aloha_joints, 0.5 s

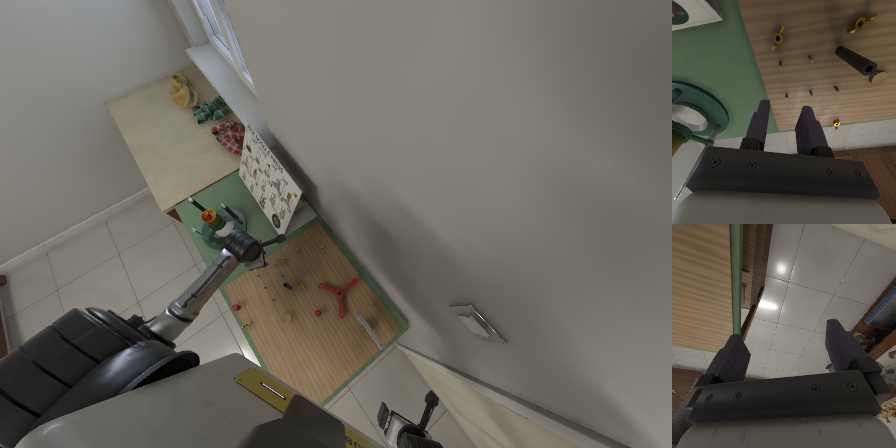R joints -58 15 -6 137 3 -78 15, 50 -250 203, 0 0 -100, 0 -100 0, 94. L joints -24 23 2 116 22 -91 -38, 251 349 171, -1 0 -100, -72 -69 0, 34. Torso joints 616. Base. Head 27 68. Camera 211 26 960, 33 17 -93, 46 -89 0
[-0.422, 0.409, 0.038, 2.028, 0.388, -1.594, -0.660, 0.37, -1.012, 0.268, -0.101, 2.388, 0.053, -1.357, 0.270, 1.00, 0.616, 0.000, 0.000, 0.000, 0.476, 1.186]

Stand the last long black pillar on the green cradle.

[-0.490, 0.276, -0.122, 2.057, 0.183, -1.536, -0.571, 0.37, -1.012, 0.268, -0.101, 2.388, 0.053, -1.356, 0.270, 1.00, 0.616, 0.000, 0.000, 0.000, 0.475, 1.186]
